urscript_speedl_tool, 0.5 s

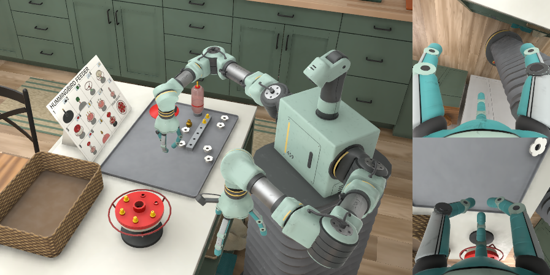R -135 1224 1468, 0 100 0, 71 0 -70, 26, tips 0 -22 147, 18 10 147, -18 11 146. L 86 1038 886, 0 100 0, -47 0 88, 142, tips 0 82 147, 71 -41 147, -71 -41 147. Base. Camera 1362, 1 63 78, 100 -1 0

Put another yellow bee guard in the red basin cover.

speedl(in_tool([0.241, -0.089, 0.049, 0.00, 0.00, 0.01]), a=5) # right
rq_move(206) # right
set_thumb([0.000, 0.000, 0.000]) # right
set_index([0.000, 0.000, 0.000]) # right
set_middle([0.000, 0.000, 0.000]) # right
speedl(in_tool([0.000, 0.000, 0.000, 0.00, 0.00, 0.00]), a=5) # left
rq_move(0) # left
set_thumb([0.000, 0.000, 0.000]) # left
set_index([0.000, 0.000, 0.000]) # left
set_middle([0.000, 0.000, 0.000]) # left
set_base([0.000, 0.000, 0.000])
